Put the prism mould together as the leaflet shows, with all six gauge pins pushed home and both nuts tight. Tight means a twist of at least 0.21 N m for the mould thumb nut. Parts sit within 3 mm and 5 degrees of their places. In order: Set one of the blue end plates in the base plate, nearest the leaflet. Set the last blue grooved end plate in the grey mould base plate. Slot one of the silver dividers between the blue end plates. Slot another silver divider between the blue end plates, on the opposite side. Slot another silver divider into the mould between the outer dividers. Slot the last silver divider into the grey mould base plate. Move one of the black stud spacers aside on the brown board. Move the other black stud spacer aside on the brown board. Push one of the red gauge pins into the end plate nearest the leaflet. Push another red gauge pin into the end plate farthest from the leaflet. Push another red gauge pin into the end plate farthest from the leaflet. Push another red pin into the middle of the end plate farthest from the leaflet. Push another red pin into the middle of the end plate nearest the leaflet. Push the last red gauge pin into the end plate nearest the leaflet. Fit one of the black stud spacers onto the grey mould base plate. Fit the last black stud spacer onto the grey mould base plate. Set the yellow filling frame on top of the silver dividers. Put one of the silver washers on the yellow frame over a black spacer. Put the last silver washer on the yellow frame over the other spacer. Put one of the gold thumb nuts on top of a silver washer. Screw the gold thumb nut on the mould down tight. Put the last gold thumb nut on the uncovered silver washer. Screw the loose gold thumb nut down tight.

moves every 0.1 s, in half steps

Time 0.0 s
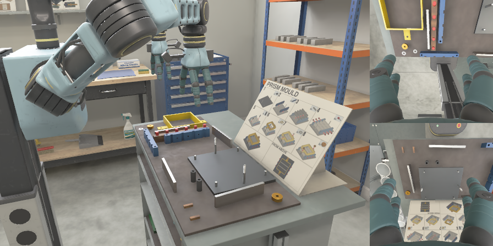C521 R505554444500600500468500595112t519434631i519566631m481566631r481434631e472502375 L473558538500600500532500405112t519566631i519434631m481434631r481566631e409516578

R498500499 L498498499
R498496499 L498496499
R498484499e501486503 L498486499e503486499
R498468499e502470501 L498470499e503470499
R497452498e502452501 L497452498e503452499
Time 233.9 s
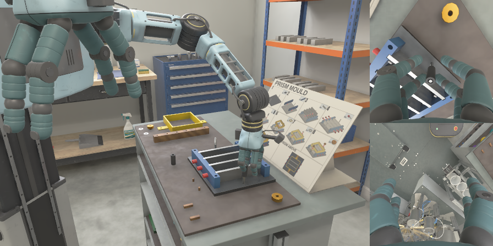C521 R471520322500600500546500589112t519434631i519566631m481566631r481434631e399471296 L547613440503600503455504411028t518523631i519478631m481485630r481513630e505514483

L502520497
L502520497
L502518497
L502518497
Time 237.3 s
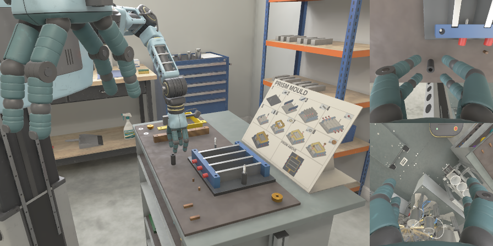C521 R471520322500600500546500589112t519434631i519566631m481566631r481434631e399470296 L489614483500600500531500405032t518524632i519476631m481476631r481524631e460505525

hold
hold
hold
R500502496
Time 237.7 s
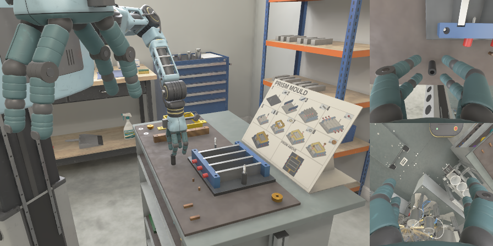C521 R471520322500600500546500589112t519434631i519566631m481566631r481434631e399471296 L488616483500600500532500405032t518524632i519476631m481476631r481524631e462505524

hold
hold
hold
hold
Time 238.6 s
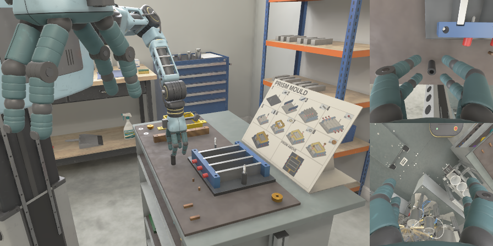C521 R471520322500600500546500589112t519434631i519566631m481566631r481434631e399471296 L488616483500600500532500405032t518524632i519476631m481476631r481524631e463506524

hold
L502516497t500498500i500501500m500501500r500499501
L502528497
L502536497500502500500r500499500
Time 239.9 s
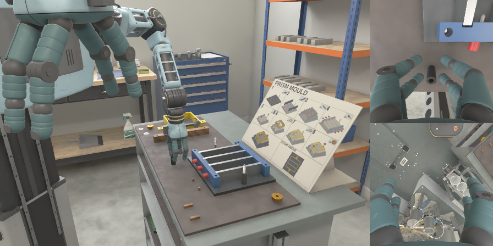C521 R471520322500600500546500589112t519434631i519566631m481566631r481434631e399471296 L489623483500600500531500405029t518523632i519477631m481480632r481520631e468508522

Lm500514496r500487497
Lm500514495r500487496
Lm500514494r500487495
Lr500486494
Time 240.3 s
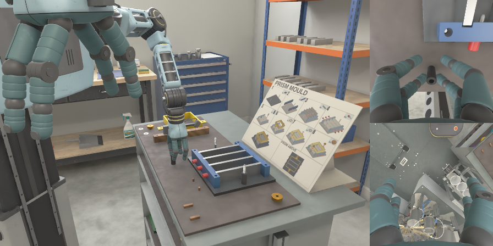C521 R471520322500600500546500589112t519434631i519566631m481566631r481434631e399471296 L489623483500600500531500405029t518523632i519477631m481486630r481515630e468508522

hold
hold
hold
L500484496
L500462496
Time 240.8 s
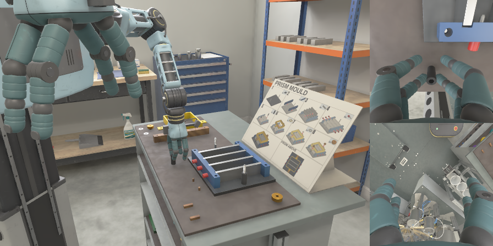C521 R471520322500600500546500589112t519434631i519566631m481566631r481434631e399471296 L489622483500600500531500405029t518523632i519477631m481486630r481514630e468508522

L502436497500498500500
L508418498500492500500
L526398507500474500500
L551390517500452500500
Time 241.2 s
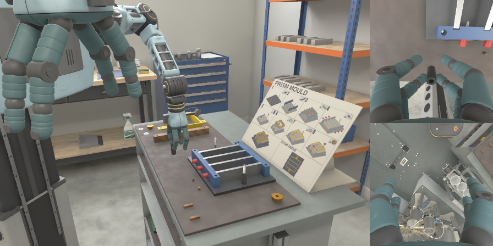C521 R471520322500600500546500589112t519434631i519566631m481566631r481434631e399471296 L490610483500600500535500406029t518523632i519477631m481486630r481514630e458503526

L580406530502426501500
L602434540502406501500
L618466545502392501500
L623486548500386500500
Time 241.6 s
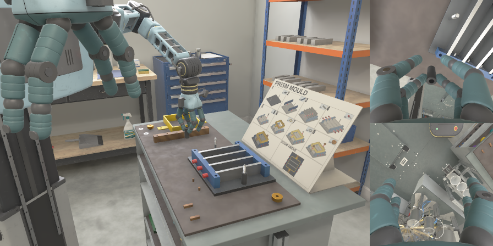C521 R471520322500600500546500589112t519434631i519566631m481566631r481434631e399471296 L504597490500600501573501431029t518523632i519477631m481486630r481514630e455502526

L620500546500390500500
L608508543501400498500
L584516531501422498500
L557524518501446498500
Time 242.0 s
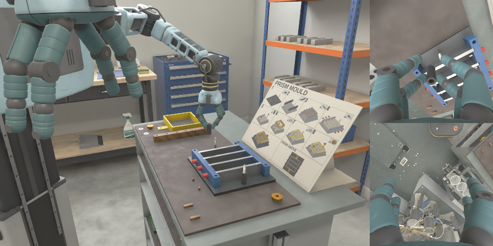C521 R472520322500600500546500589112t519434631i519566631m481566631r481434631e399471296 L521598497499600500598501481029t518523632i519477631m481486630r481514630e464504524

L531522510501470498500
hold
hold
hold
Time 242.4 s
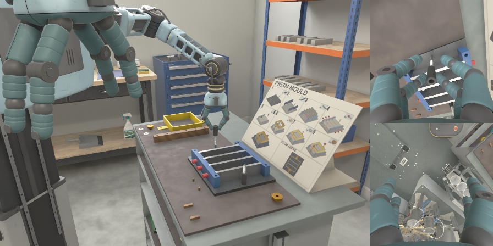C521 R471520322500600500546500589112t519434631i519566631m481566631r481434631e399471296 L525600499500600500600500494029t518523632i519477631m481486630r481514630e467505523

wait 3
L500500496
hold
hold
L500504496
L500508496497500498500
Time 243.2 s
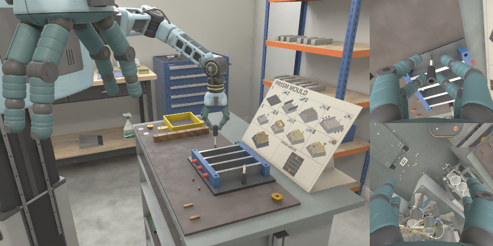C521 R471520322500600500546500589112t519434631i519566631m481566631r481434631e399471296 L525600499500600500600500494029t518523632i519477631m481486630r481514630e467505523

L500514496495500497500
L499516497
L499516497496500500500
L499516497
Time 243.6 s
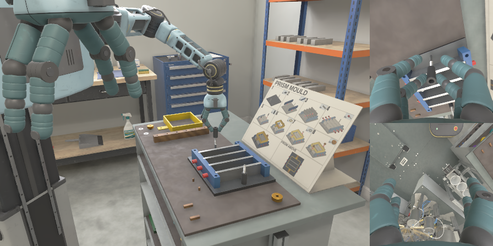C521 R471520322500600500546500589112t519434631i519566631m481566631r481434631e399471296 L525603499501600498600499494029t518523632i519477631m481486630r481514630e467505523

L500516496
L500516496
L500516496
L500516496
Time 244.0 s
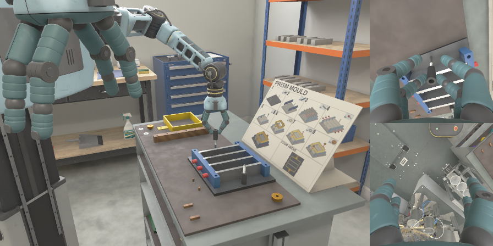C521 R471520322500600500546500589112t519434631i519566631m481566631r481434631e399471296 L525605499501600497600499494029t518523632i519477631m481486630r481514630e468506522

L500516496
L500518496
L500518496
L500518496
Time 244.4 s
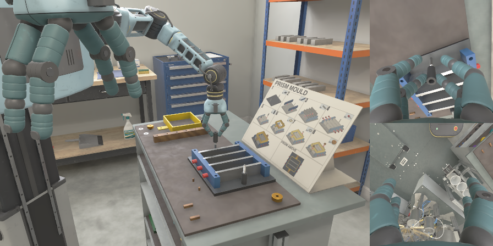C521 R471520322500600500546500589112t519434631i519566631m481566631r481434631e399471296 L525608499501600497600499494029t518523632i519477631m481486630r481514630e469506522

L500516496
L499516497
L499516497
L499516494
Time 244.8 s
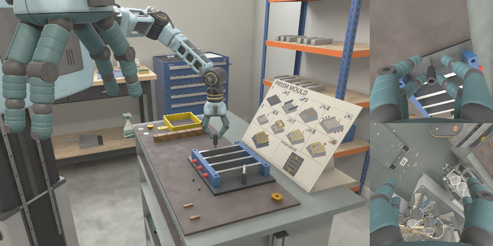C521 R471520322500600500546500589112t519434631i519566631m481566631r481434631e399471296 L525610499501600497600499494029t518523632i519477631m481486630r481514630e471507521

L499516494
L499518494
L499518497
L499518497
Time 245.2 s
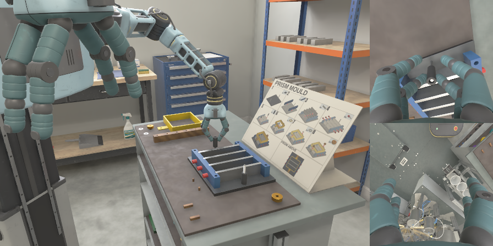C521 R471520322500600500546500589112t519434631i519566631m481566631r481434631e399471296 L525613499501600497600499494029t518523632i519477631m481486630r481514630e472508520

L500516496
L500516496
L500516496
L500516496
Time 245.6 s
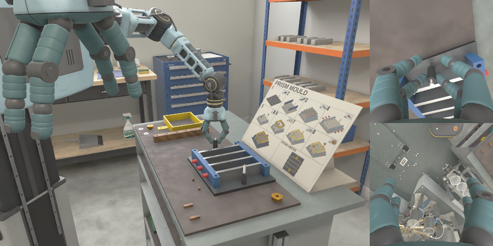C521 R471520322500600500546500589112t519434631i519566631m481566631r481434631e399471296 L525615499501600497600499494029t518523632i519477631m481486630r481514630e473508520

L500516496
L500516496
L499518494
L498518496
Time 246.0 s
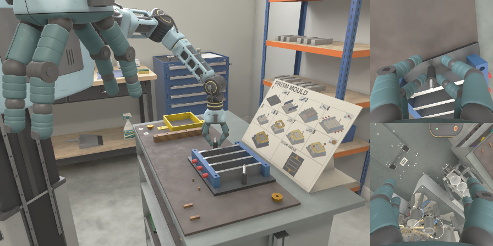C521 R471520322500600500546500589112t519434631i519566631m481566631r481434631e399471296 L525618499501600497600499494029t518523632i519477631m481486630r481514630e475509519

L499518497
L500516496
L500512496
hold
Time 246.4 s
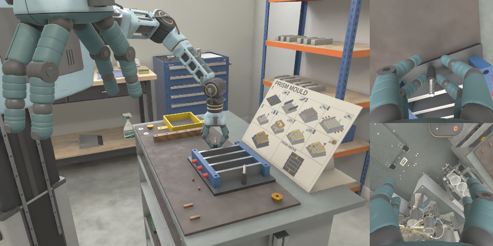C521 R471520322500600500546500589112t519434631i519566631m481566631r481434631e399471296 L525620499501600497600499494029t518523632i519477631m481486630r481514630e476510518

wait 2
Lm500511495r500488495
L500498496m500505498r500495498
L500496496t500501500i500499500m500499500r500501500
L500492496t500503500i500497500m500497500r500503500
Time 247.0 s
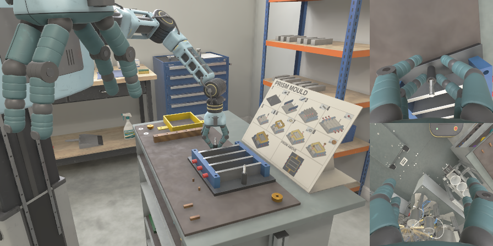C521 R471520322500600500546500589112t519434631i519566631m481566631r481434631e399471296 L525620499501600497600499494029t518523632i519477631m481485630r481515630e476510518

L499480494t500505500i500495500m500496500r500504500
L499468494t500513500i500486500m500481500r500518500
L499454494t500523500i500476500m500471501r500529501
L498446499t500530500i500469500m500464501r500536501
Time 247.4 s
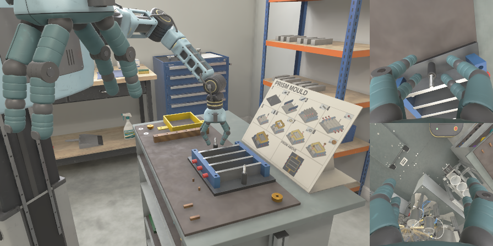C521 R471520322500600500546500589112t519434631i519566631m481566631r481434631e399471296 L525615499501600497600499494056t518537632i519465632m481470631r481531631e473508520

L494450510502498501500t500521499i500478500e455486519
L485460528503496502500i500488499r500515499e452486520
L474476557507492504500e449488522
L466488582510488504500e448486524
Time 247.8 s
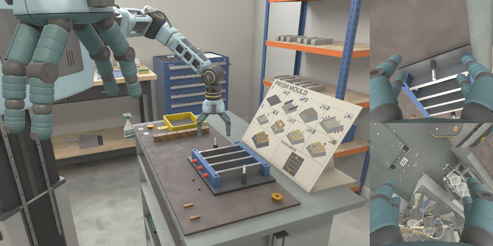C521 R471520322500600500546500589112t519434631i519566631m481566631r481434631e399471296 L523608503501600499600499496098t518557631i519443631m481444632r481556631e467506523

L455496604511484505500
L450500615514482504500
L447500620514482504500
L446500622514482504500
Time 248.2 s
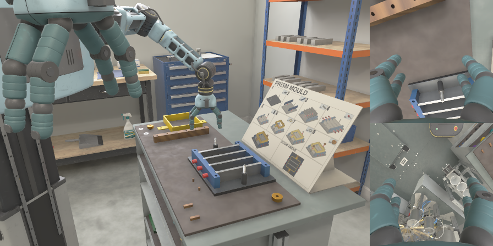C521 R471520322500600500546500589112t519434631i519566631m481566631r481434631e399471296 L516607521499600505600501505098t518557631i519443631m481444632r481557631e459503525

L446500622514482504500e459492510
L446500622514482504500
L447500620515482502500
L447500620515482502500
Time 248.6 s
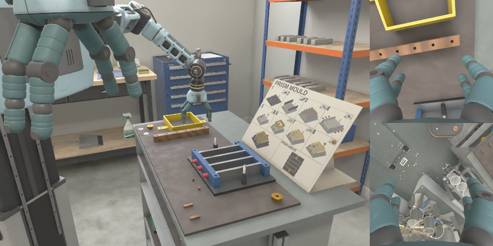C521 R471520322500600500546500589112t519434631i519566631m481566631r481434631e399471296 L507607541496599512599502515098t518557631i519443631m481444632r481557631e453502527

L447498620517482503500
L446498619517482503500e489508503
L447500617515484502500e493518503
L447506613513484501500
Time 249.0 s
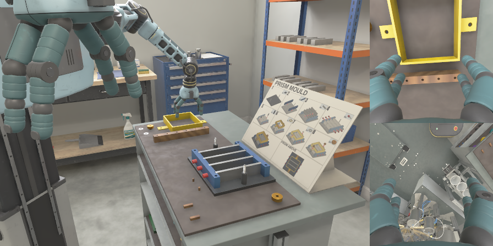C521 R471520322500600500546500589112t519434631i519566631m481566631r481434631e399471296 L500607559493598518597502523098t518557631i519443631m481444632r481557631e450501527

L454522594513486501500
L463534571512488500500
L477542542
L488538519
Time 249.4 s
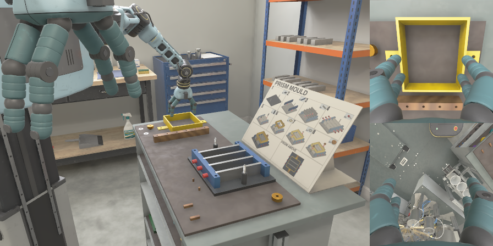C521 R471520322500600500546500589112t519434631i519566631m481566631r481434631e399471296 L492612576491597524595501532098t518557631i519443631m481444632r481557631e453505527

L496524502
L499510494
hold
hold
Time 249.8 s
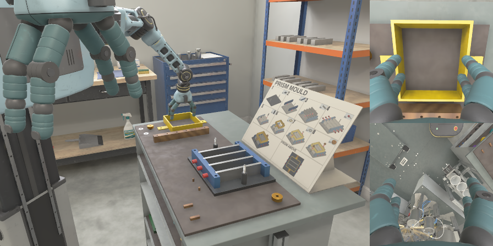C521 R471520322500600500546500589112t519434631i519566631m481566631r481434631e399471296 L492616577491597525595500532098t518557631i519443631m481444632r481557631e456507526

hold
hold
L498514487e544508490
L498532487497500501500e584512474
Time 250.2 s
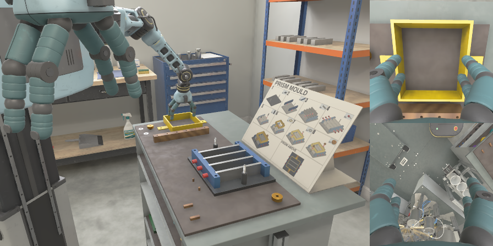C521 R471520322500600500546500589112t519434631i519566631m481566631r481434631e399471296 L492616577491597524595500532098t518557631i519443631m481444632r481557631e457507526

L498548487e606530462
L500550488
L500534488
hold
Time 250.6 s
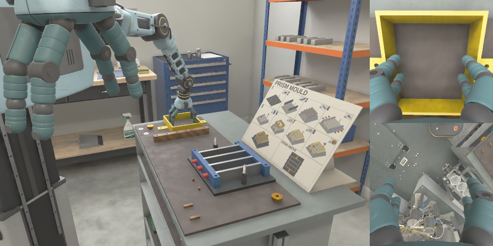C521 R472520322500600500546500589112t519434631i519566631m481566631r481434631e399471296 L492625578491597523595501531098t518557631i519443631m481444632r481557631e472511520

hold
hold
L495488481
hold
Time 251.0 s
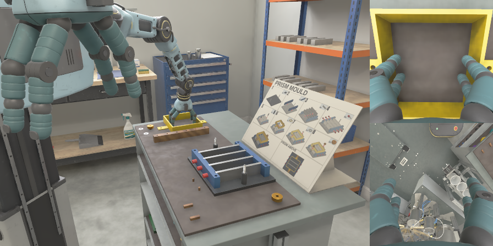C521 R471520322500600500546500589112t519434631i519566631m481566631r481434631e399471296 L492626578492597523595501531098t518557631i519443631m481444632r481557631e473513519

hold
hold
Lt500501500i500499500m500498500r500502500
Lt500504500i500496500m500495500r500505500
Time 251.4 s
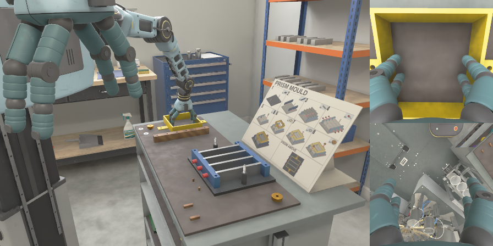C521 R471520322500600500546500589112t519434631i519566631m481566631r481434631e399471296 L492627578491597523595501532100t518558631i519442631m481442632r481558631e473513519

Lt500507500i500493500m500492500r500507500
Lt500507500i500493500m500493500r500507500
Li500495500r500505500
Lm500496499
Lt500505499i500495499m500495498r500505499
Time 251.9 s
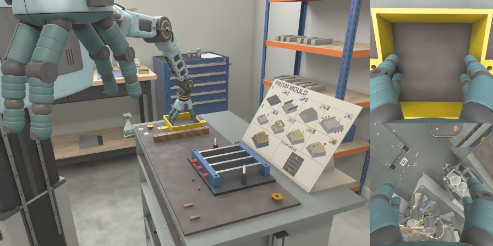C521 R471520322500600500546500589112t519434631i519566631m481566631r481434631e399471296 L492626577491597523595501532108t518562633i519438632m481438633r481562632e473513519

Lt500505498
Lt500506498i500494498m500494498r500506498
Lt501507497i500493497m500493497r500507497
L498488485i500492497m500492497
L498480485t501508497m500491497r500508497
L496470483t501509496i500491496m500490496
L495454481i500490496r500509496
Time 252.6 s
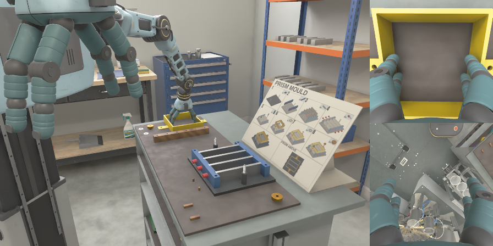C521 R472520322500600500546500589112t519434631i519566631m481566631r481434631e399471296 L492625578491597523595501531109t519563632i519438633m481439633r481563632e472512520

Re502488508 L495436478t500509496i500489495m500488495r500509496e452452525
Re502488508 L498410468502504501500t500510496i500488495m500487494r500510496e440432524
L508388453500512500500i500487495m500486494r500510496e435418521
L524386426498526499500t500511495i500486494m500485493r500510495
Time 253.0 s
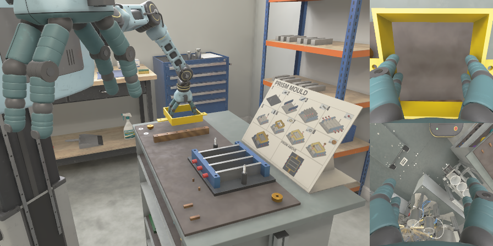C521 R471520322500600500546500589112t519434631i519566631m481566631r481434631e399471296 L492612574492597524596501528109t519564632i519439633m481439633r481564632e463501524

L538400396496540500500i500485494m500484493r500511495
L549432371494552501500i500484493m500484493
L554462355492558502500t500512495m500483492r500512495
L555486346492560502500t500513494i500483491m500482491r500513494
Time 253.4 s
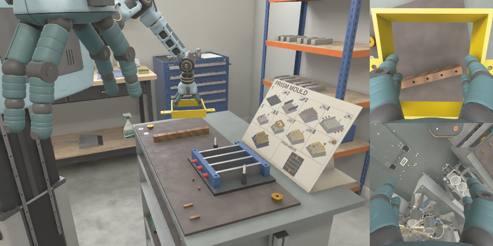C521 R471520322500600500546500589112t519434631i519566631m481566631r481434631e399470296 L499602559498597524600501505109t519563632i519438633m481438633r481563632e456488524

L554498343492560502500i500482491
L553502342493560500500t500514494m500481491e509510501
L553502342493560500500t500514493i500481491m500480490r500514493
L553502342496560500500t500515493i500480490m500479490r500515493
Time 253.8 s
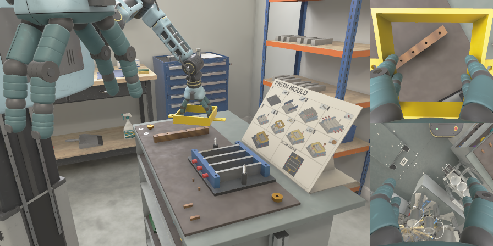C521 R471520322500600500546500589112t519434631i519566631m481566631r481434631e399470296 L509601532506598520595501468109t519563632i519438632m481438632r481563632e458488523

L553502342496562500500
L554502343498562499500t500516492i500479489m500478489r500516492
L554502343499562497500t500517492i500478489
L553500345500562496500m500477488r500517492
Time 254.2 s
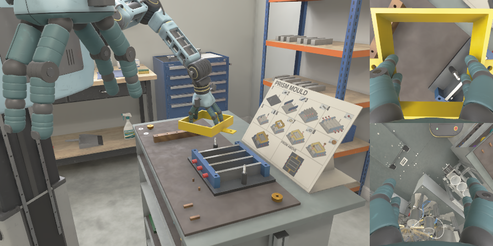C521 R471520322500600500546500589112t519434631i519566631m481566631r481434631e399470296 L518601508512598516578501438109t518563632i519438632m481438632r481563632e464493523

L553500345500560496500t500518491i500477488m500476487
L552500347503560495500i500476488r500518492
L554502348503560495500t501519491i500476487m500475486r500518491
L551506355503558495500i500475487m500474486r500519491
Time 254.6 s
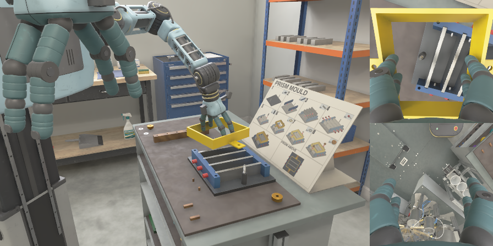C521 R471520322500600500546500589112t519434631i519566631m481566631r481434631e399470296 L527602485519597513553500415109t519563632i519438633m481438632r481563632e473503520

L547510369503552495500t501520491i500474486r500519490
L537518398503540495500t501520490i500474485m500473485r500520490
L525524429502526497500i500473484m500472484r500520489
L512522461502514497500t501522488r500521489
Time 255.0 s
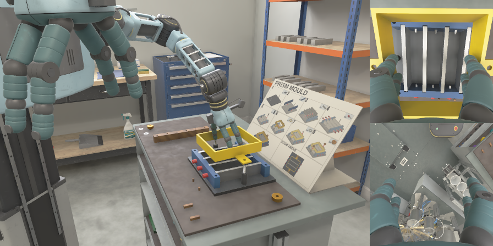C521 R472520322500600500546500589112t519434631i519566631m481566631r481434631e399470296 L533604469524597510533501406109t519563633i519437632m481438632r481563632e481513515

Lt501522487i500472483m500471483r500521488
Li500472483m500471483r500522488
Lt500523487i500471483m500470483r500523488
L500500496t500524487m500470482r500523488
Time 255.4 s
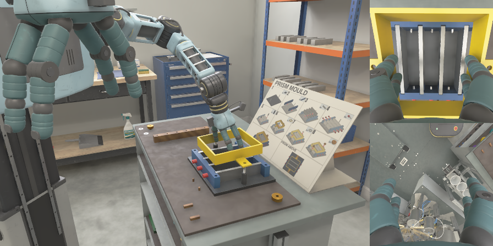C521 R471520322500600500546500589112t519434631i519566631m481566631r481434631e399470296 L533606468525596510532501405109t519563632i519437631m481438633r481563632e482515514

Li500470483m500469482r500524488
L500500496499500502500t501525486i500469482m500468480r500525487
L502502497496500507500m500468479r500525486
L504504498t501526485i500468481m500467478
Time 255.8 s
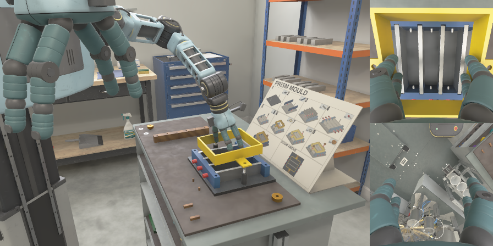C521 R471520322500600500546500589112t519434631i519566631m481566631r481434631e399470296 L533606468523597508532501405109t519563632i519437632m481438633r481563633e482515514

L504508498496500507500m500467478r500526485
L502510497t500527485i500467480m500466477r500527485
L500514496t500527485m500465477r500527485
L500514496t500528485i500466478m500464476r500527484
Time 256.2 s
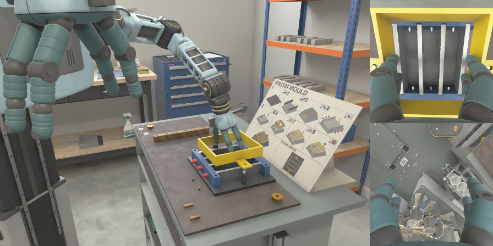C521 R471520322500600500546500589112t519434631i519566631m481566631r481434631e399470296 L534608468521598507532500405109t519564631i519438633m481438633r481564633e482516513

L499516494i500465476m500464475r500527483
L500516496t501528484i500464476m500463475r500528483
L499516497t501529482i500464475m500463475r500528483
L499514497i500463474m500463475r500529482
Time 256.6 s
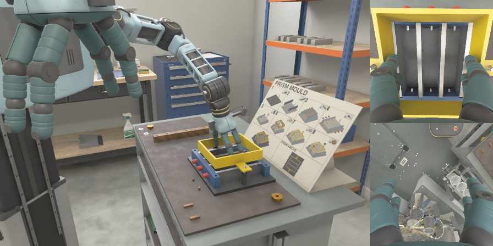C521 R471520322500600500546500589112t519434631i519566631m481566631r481434631e399470296 L533610468521598507532500405109t518563633i519438633m481438632r481563632e483517513

L500514496t501530481i500462474m500462475
L500516496t501529481i500462473m500462474r500530482
L500516496t501529482i500462472m500462473
L500516496i500462472m500462473r500531481
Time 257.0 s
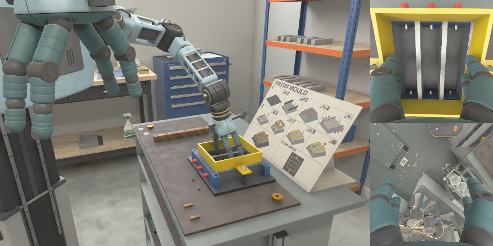C521 R471520322500600500546500589112t519434631i519566631m481566631r481434631e399470296 L533612468521598507532500405109t518563632i519438634m481438634r481563631e483518512

Li500462473
Li500463473m500463473r500532481
Li500464474m500463474
L499506497t501529482i500465475m500464475r500533480
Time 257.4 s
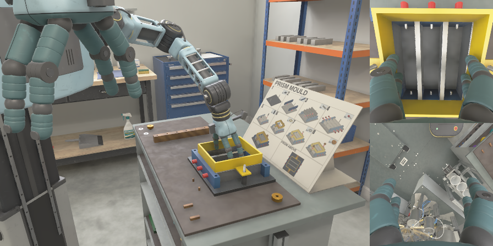C521 R471520322500600500546500589112t519434631i519566631m481566631r481434631e399470296 L533613468520598507532501405109t519564632i519438633m481439634r481564633e484519511

Lt501529482i500466476m500464475
Lt501529482i500465477m500465476r500533478
Lt500506496i500492495m500488493r500509494
L501502494t500498499i500500499m500498498r500500498
